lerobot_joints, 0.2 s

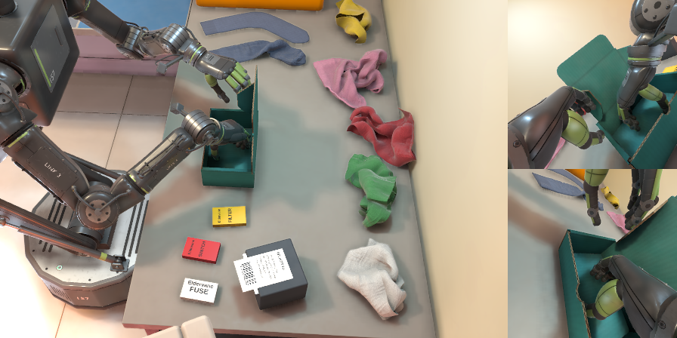R joints 42 23 -43 93 52 -73 -7, 512 -48 777, -3 3 -100, 63 78 1, 59, tips 15 10 124, 21 85 125, 4 83 125, -13 85 122, -28 87 110. L joints 26 20 -32 118 15 -60 18, 528 47 882, 48 -23 -85, -75 39 -53, 45, tips 15 -16 124, 21 -75 125, 5 -77 125, -13 -78 121, -27 -80 110. Torso joints 338. Base. Camera 639 -933 1853, -3 61 -79, 100 6 0
{"right_j1.pos": 42.5, "right_j2.pos": 22.6, "right_j3.pos": -43.2, "right_j4.pos": 92.8, "right_j5.pos": 52.0, "right_j6.pos": -72.6, "right_j7.pos": -6.8, "right_grip.pos": 61, "right_thumb_x.pos": 14.8, "right_thumb_y.pos": 9.8, "right_thumb_z.pos": 124.1, "right_index_x.pos": 20.7, "right_index_y.pos": 84.6, "right_index_z.pos": 125.2, "right_middle_x.pos": 4.2, "right_middle_y.pos": 82.8, "right_middle_z.pos": 124.6, "right_ring_x.pos": -12.7, "right_ring_y.pos": 84.6, "right_ring_z.pos": 121.8, "right_little_x.pos": -27.8, "right_little_y.pos": 86.8, "right_little_z.pos": 109.7, "left_j1.pos": 26.2, "left_j2.pos": 20.1, "left_j3.pos": -31.6, "left_j4.pos": 118.1, "left_j5.pos": 15.4, "left_j6.pos": -60.1, "left_j7.pos": 18.3, "left_grip.pos": 47, "left_thumb_x.pos": 15.3, "left_thumb_y.pos": -16.2, "left_thumb_z.pos": 124.2, "left_index_x.pos": 20.5, "left_index_y.pos": -75.4, "left_index_z.pos": 125.4, "left_middle_x.pos": 4.5, "left_middle_y.pos": -76.8, "left_middle_z.pos": 125.4, "left_ring_x.pos": -12.6, "left_ring_y.pos": -77.6, "left_ring_z.pos": 121.1, "left_little_x.pos": -26.9, "left_little_y.pos": -80.1, "left_little_z.pos": 109.5, "t1.pos": 338.4, "forward.pos": 0.0, "left.pos": 0.0, "turn_left.pos": 0.0}

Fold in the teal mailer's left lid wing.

{"right_j1.pos": 41.9, "right_j2.pos": 22.4, "right_j3.pos": -43.8, "right_j4.pos": 91.3, "right_j5.pos": 52.1, "right_j6.pos": -72.3, "right_j7.pos": -7.5, "right_grip.pos": 66, "right_thumb_x.pos": 16.7, "right_thumb_y.pos": 11.4, "right_thumb_z.pos": 125.2, "right_index_x.pos": 20.6, "right_index_y.pos": 84.4, "right_index_z.pos": 125.2, "right_middle_x.pos": 3.9, "right_middle_y.pos": 95.0, "right_middle_z.pos": 127.5, "right_ring_x.pos": -12.7, "right_ring_y.pos": 84.8, "right_ring_z.pos": 121.8, "right_little_x.pos": -28.2, "right_little_y.pos": 86.3, "right_little_z.pos": 108.9, "left_j1.pos": 21.6, "left_j2.pos": 13.7, "left_j3.pos": -32.2, "left_j4.pos": 114.8, "left_j5.pos": 1.3, "left_j6.pos": -50.7, "left_j7.pos": 21.0, "left_grip.pos": 47, "left_thumb_x.pos": 15.4, "left_thumb_y.pos": -15.6, "left_thumb_z.pos": 124.4, "left_index_x.pos": 22.4, "left_index_y.pos": -76.8, "left_index_z.pos": 125.5, "left_middle_x.pos": 4.5, "left_middle_y.pos": -76.8, "left_middle_z.pos": 125.5, "left_ring_x.pos": -12.5, "left_ring_y.pos": -77.6, "left_ring_z.pos": 121.0, "left_little_x.pos": -27.0, "left_little_y.pos": -80.3, "left_little_z.pos": 109.5, "t1.pos": 338.0, "forward.pos": 0.0, "left.pos": 0.0, "turn_left.pos": 0.0}
